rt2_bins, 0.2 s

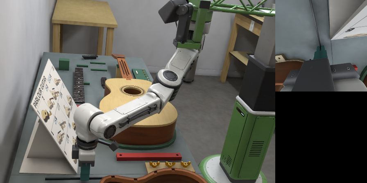R 790 485 885, 0 0 -100, 0 -100 0, 3. Base. Camera 852 1390 1624, -20 -89 -41, -98 16 12

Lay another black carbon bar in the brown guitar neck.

0 121 128 158 128 128 128 255 128 128 128
